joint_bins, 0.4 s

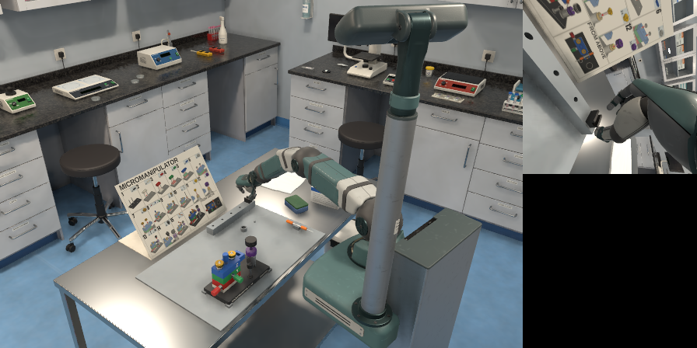R joints 16 83 45 2 -33, 829 -220 80, 19 -39 -90, 98 18 13, 26, tips 15 19 124, 15 75 125, 6 44 74. Torso joints 840. Base. Camera -471 875 1125, 65 -58 -49, -67 -74 0

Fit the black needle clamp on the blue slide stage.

128 137 121 125 128 67 128 128 128 128 128 128 128 128 128 128 128 128 128
